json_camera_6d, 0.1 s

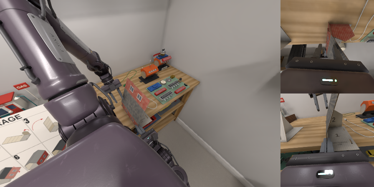R -16 199 564, -57 -45 69, 82 -41 41, 1. L -137 37 602, 40 84 37, 81 -51 29, 36. Base. Head 53 47. Camera 590, 0 -69 -73
{"right": {"position": [-0.016, 0.199, 0.564], "rotation": [-0.101, -0.793, -0.600, 0.816, -0.412, 0.407], "gripper": 0.001}, "left": {"position": [-0.137, 0.037, 0.602], "rotation": [-0.439, -0.185, 0.879, 0.806, -0.514, 0.294], "gripper": 0.036}, "base": [0.000, 0.000, 0.000], "head": [0.917, 0.812]}

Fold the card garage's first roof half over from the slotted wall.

{"right": {"position": [-0.017, 0.201, 0.566], "rotation": [-0.107, -0.797, -0.594, 0.813, -0.414, 0.409], "gripper": 0.001}, "left": {"position": [-0.122, 0.048, 0.615], "rotation": [-0.438, -0.183, 0.880, 0.806, -0.514, 0.294], "gripper": 0.036}, "base": [0.000, 0.000, 0.000], "head": [0.915, 0.812]}
